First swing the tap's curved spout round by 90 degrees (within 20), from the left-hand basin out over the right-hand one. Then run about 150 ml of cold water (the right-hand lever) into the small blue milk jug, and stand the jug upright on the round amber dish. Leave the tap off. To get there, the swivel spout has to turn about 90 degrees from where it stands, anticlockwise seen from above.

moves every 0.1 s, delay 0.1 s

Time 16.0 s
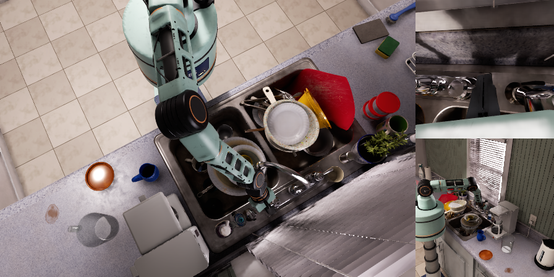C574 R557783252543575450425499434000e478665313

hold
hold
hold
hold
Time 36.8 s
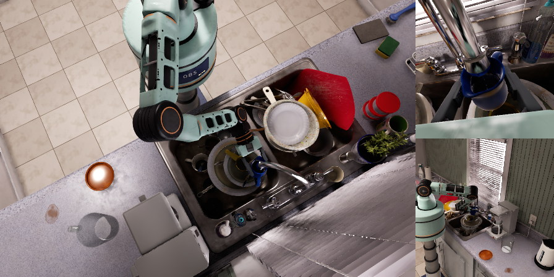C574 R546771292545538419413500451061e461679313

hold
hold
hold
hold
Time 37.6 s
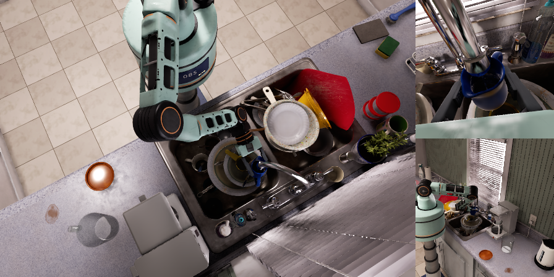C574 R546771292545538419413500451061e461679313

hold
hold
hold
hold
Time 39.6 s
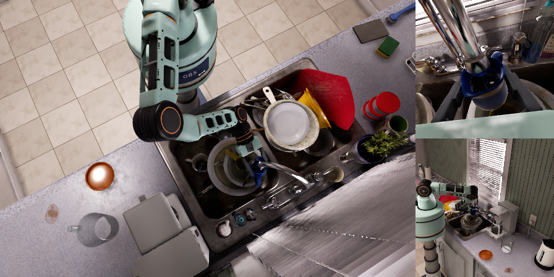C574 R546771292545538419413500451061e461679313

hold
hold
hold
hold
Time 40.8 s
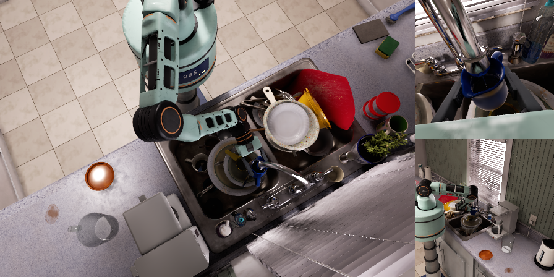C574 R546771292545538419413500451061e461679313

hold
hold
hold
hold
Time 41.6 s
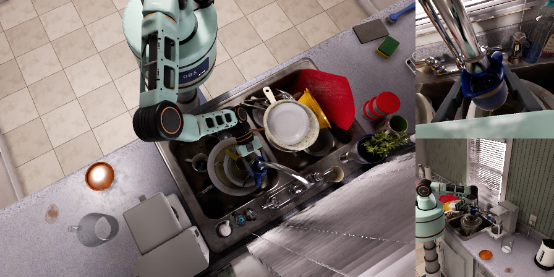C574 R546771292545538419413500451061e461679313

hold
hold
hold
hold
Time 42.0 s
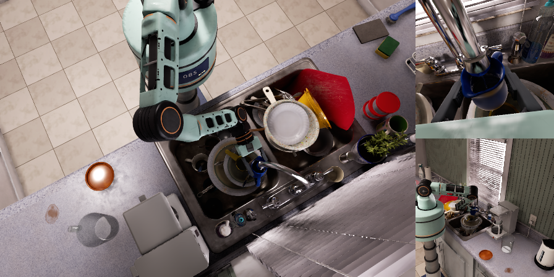C574 R546771292545538419413500451061e461679313

hold
hold
hold
hold
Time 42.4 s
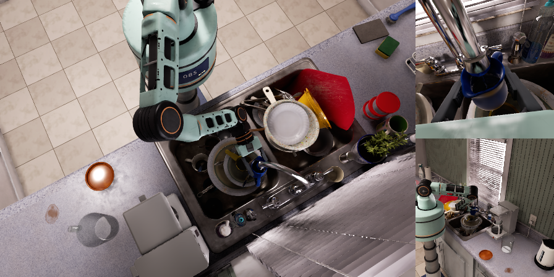C574 R546771292545538419413500451061e461679313

hold
hold
hold
hold
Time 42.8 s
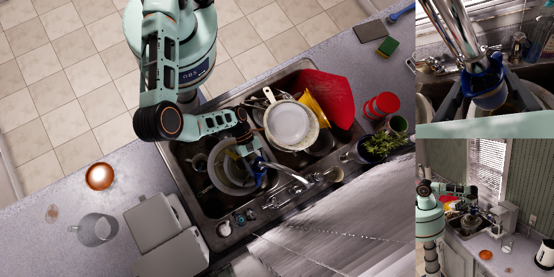C574 R546771292545538419413500451061e461679313

hold
hold
hold
hold
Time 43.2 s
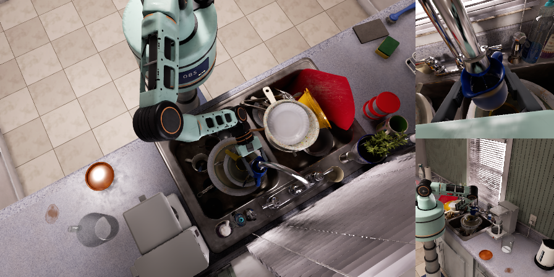C574 R546771292545538419413500451061e461679313

hold
hold
hold
hold
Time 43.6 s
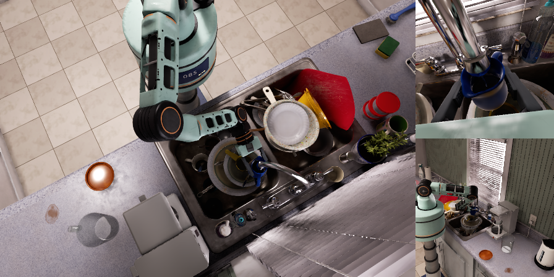C574 R546771292545538419413500451061e461679313

hold
hold
hold
hold
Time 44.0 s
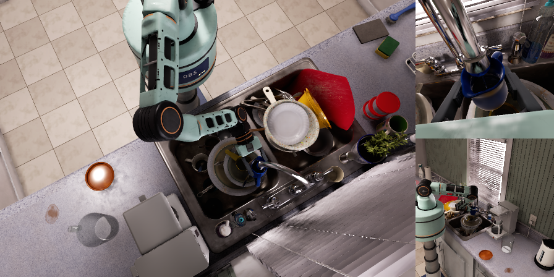C574 R546771292545538419413500451061e461679313

hold
hold
hold
hold
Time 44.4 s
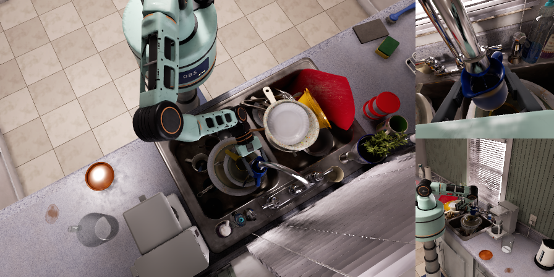C574 R546771292545538419413500451061e461679313

hold
hold
hold
hold
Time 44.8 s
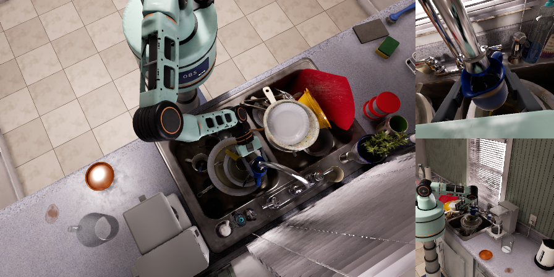C574 R546771292545538419413500451061e461679313

hold
hold
hold
hold
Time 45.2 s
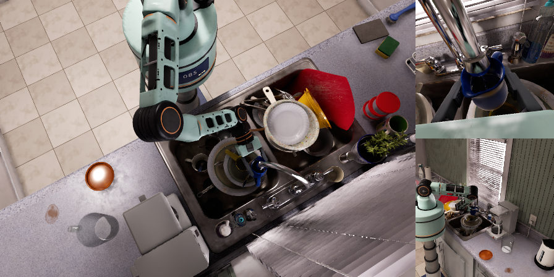C574 R546771292545538419413500451061e461679313

hold
hold
hold
hold
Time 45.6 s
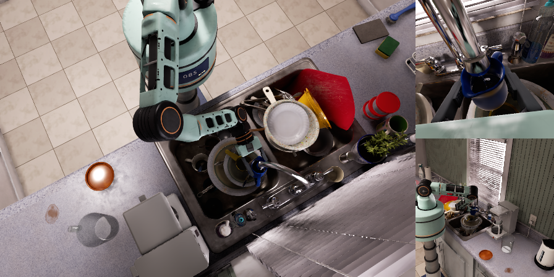C574 R546771292545538419413500451061e461679313

hold
hold
hold
hold
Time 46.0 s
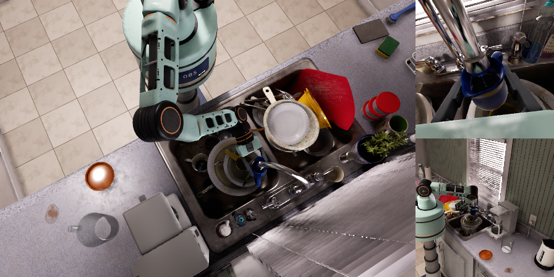C574 R546771292545538419413500451061e461679313

hold
hold
hold
hold
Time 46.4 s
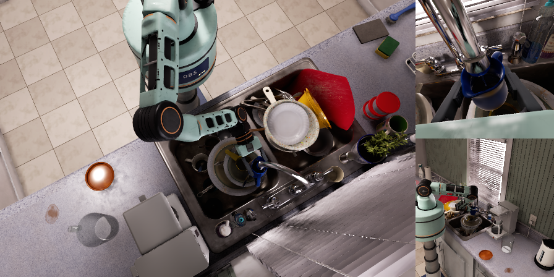C574 R546771292545538419413500451061e461679313

hold
hold
hold
hold
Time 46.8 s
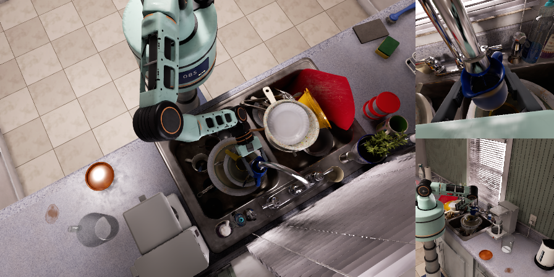C574 R546771292545538419413500451061e461679313

hold
hold
hold
hold
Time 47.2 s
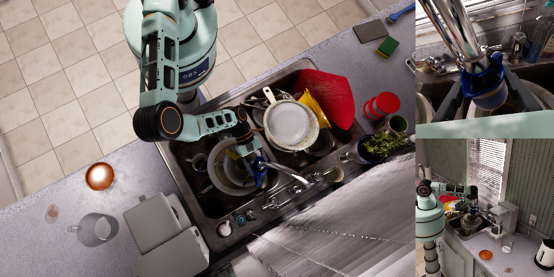C574 R546771292545538419413500451061e461679313

hold
hold
hold
hold
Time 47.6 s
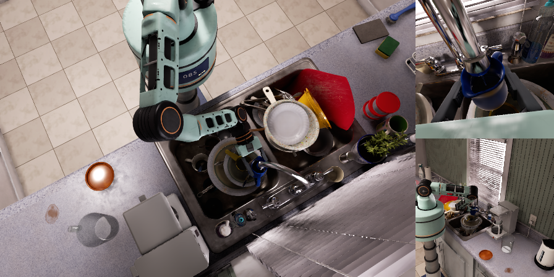C574 R546771292545538419413500451061e461679313

hold
hold
hold
hold
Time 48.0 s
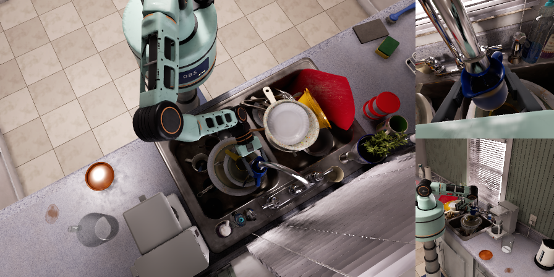C574 R546771292545538419413500451061e461679313

hold
hold
hold
hold
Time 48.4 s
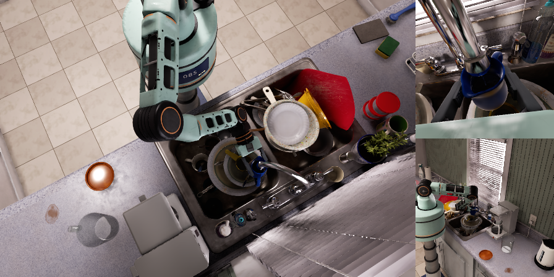C574 R546771292545538419413500451061e461679313

hold
hold
hold
hold
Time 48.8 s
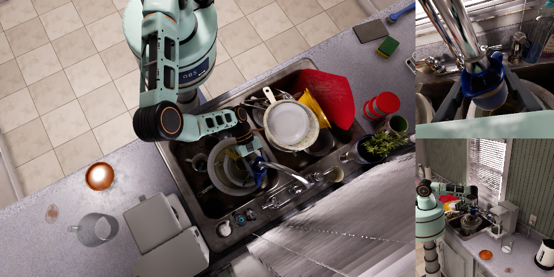C574 R546771292545538419413500451061e461679313

hold
hold
hold
hold
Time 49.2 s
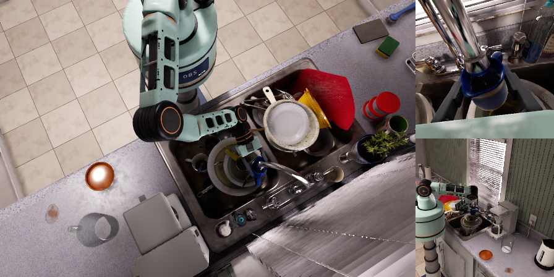C574 R546771292545538419413500451061e461679313

hold
hold
R499498501
R496498503
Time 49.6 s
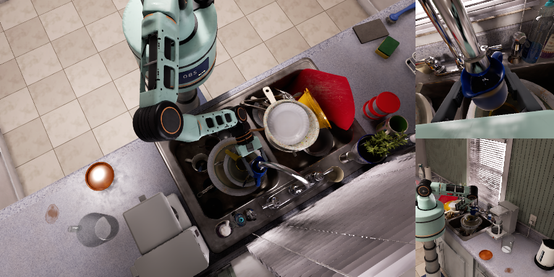C574 R546771292545538419413500451061e461679313

R492499506
R485499513
R478499519
R468498526e484499501
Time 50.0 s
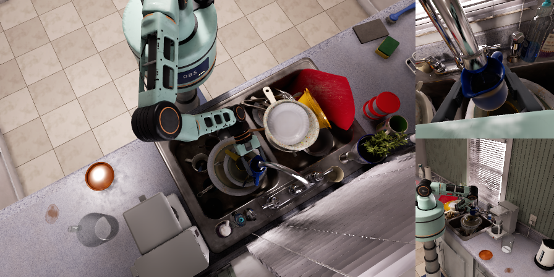C574 R544770294545538419413500451061e460679313

R460496531
R453494531
R447493528499502500500
R440494518499505500500
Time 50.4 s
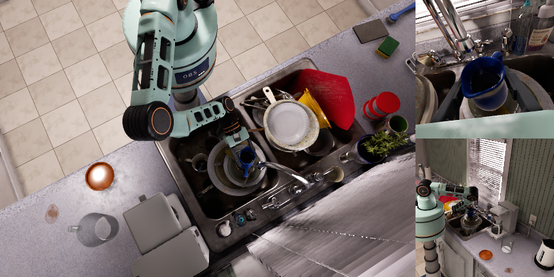C574 R533770303545538419413500451061e453678314

R434495508500509500500e458496508
R429496498500512500500e457492509
R427497492500513500500
R426498489500514500500
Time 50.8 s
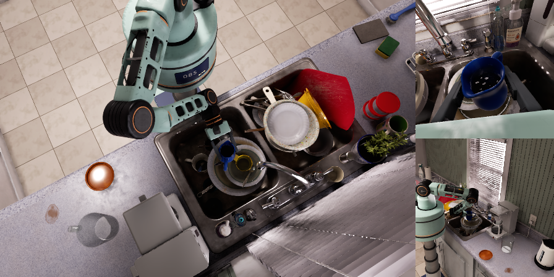C574 R512768307539538416409500458061e440677316

R426499488499515500500
R426499488499516500500e455489516
R426499489499516500500e458488517
R426498489500515500500e460485519
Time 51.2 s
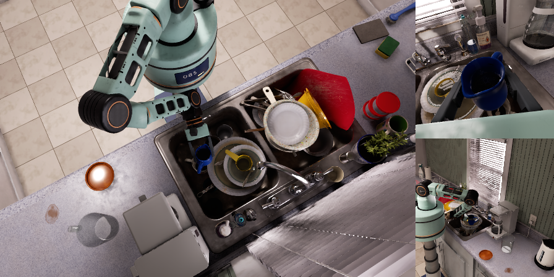C574 R488768303525537411404500473061e424674321

R425499489500515500500
R425498489500515500500
R425498490500515500500e465483522
R426498490500515500500
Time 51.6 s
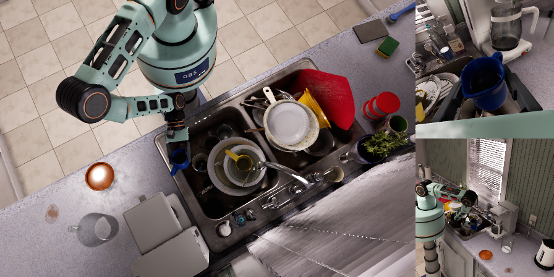C574 R464768299509538408401500490061e411669327

R426498490500515500500
R426499490500515500500
R425498490499515500500e465487530
R425498490499515500500e461490536
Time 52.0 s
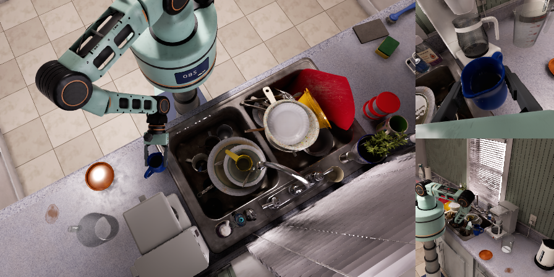C574 R440768295494538408400500507061e400663335

R426498490500516500500e464491536
R426497491500516500500e461493542
R426498491500515500500e467495539
R426498492500515500500e471496537
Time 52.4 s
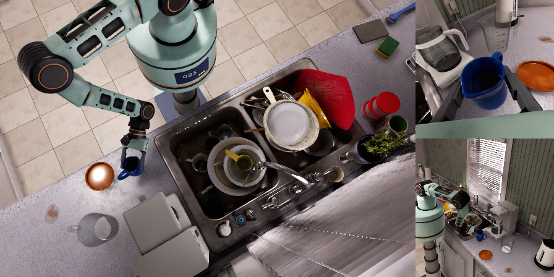C574 R416768292478538410403500524061e388660346

R426498492500515500500e472499539
R428498492500515500500e477500534
R433500493500514501500
R447508495499510501500
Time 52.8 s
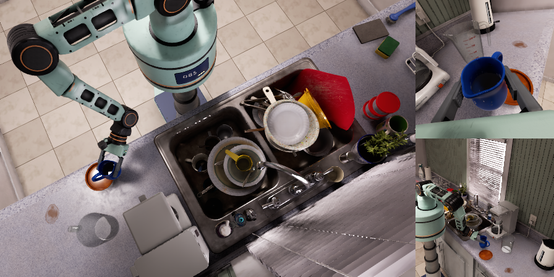C574 R392768289463538415408501540061e379660359

R464518496500507500500
R482525498500504500500
R493525500
R498520501
